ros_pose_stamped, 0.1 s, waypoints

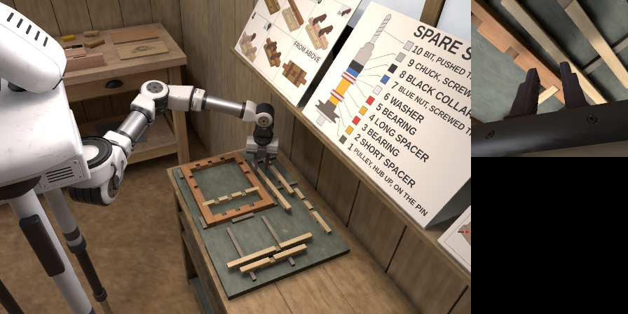R 801 104 882, 0 0 -100, 84 -54 0, 26. Base. Camera 271 -795 1770, 33 70 -63, 90 -43 0
pose: {position: {x: 0.8014, y: 0.1037, z: 0.8818}, orientation: {x: -0.878, y: -0.478, z: 0.000, w: 0.002}}
gripper: {position: 0.0265}
base: {forward: 0.0000, left: 0.0000, turn_left: 0.000}

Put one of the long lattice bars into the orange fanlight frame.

pose: {position: {x: 0.8590, y: 0.1216, z: 0.8813}, orientation: {x: -0.742, y: -0.670, z: -0.003, w: 0.005}}
base: {forward: -0.0001, left: -0.0001, turn_left: 0.000}
